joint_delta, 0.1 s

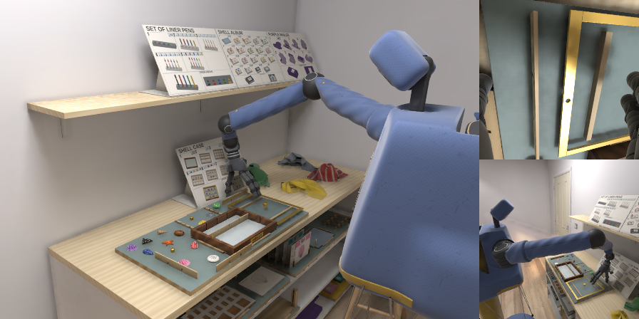R joints 107 34 -134 78 -73 33 -46, 811 -383 49, -30 3 -95, -95 10 30, 152, tips 0 -92 177, 15 90 178, -15 90 178. Torso joints 678. Base. Camera -80 1105 772, 50 -81 -30, -85 -53 3

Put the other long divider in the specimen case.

R496492509503500498513500t500500500i500500500m500500500 B500500500
